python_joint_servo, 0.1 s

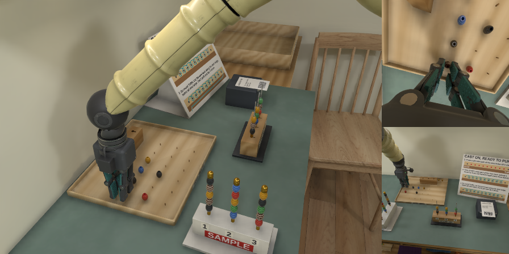R joints 121 -13 13 75 -7 -46 -73, 865 40 842, 0 0 -100, -100 -9 0, 15. Torso joints 603. Base. Camera 454 513 1443, 35 -75 -57, -91 -42 0
arm.servo_j([2.117, -0.225, 0.232, 1.305, -0.123, -0.798, -1.267])
arm.gripper.move(0.015)
torso.move(0.603)
base.move(0.000, 0.000, 0.000)

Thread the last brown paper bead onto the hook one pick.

arm.servo_j([2.190, -0.195, 0.244, 1.382, -0.126, -0.799, -1.278])
arm.gripper.move(0.009)
